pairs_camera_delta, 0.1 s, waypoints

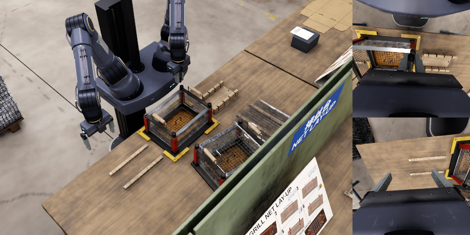R -307 83 1532, 4 67 75, 70 -55 46, 110. L 15 -184 1817, 4 66 75, 70 -56 45, 18. Base. Camera 1430, -4 -66 -75

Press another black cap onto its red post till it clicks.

R: position x=-76 y=+33 z=+1 rotation rx=-0.5 ry=-0.3 rz=+0.0 | L: position x=-88 y=+61 z=-72 rotation rx=+0.2 ry=-0.2 rz=-0.1 grip=-18 | base forward=+1 left=+0 turn_left=+0.0
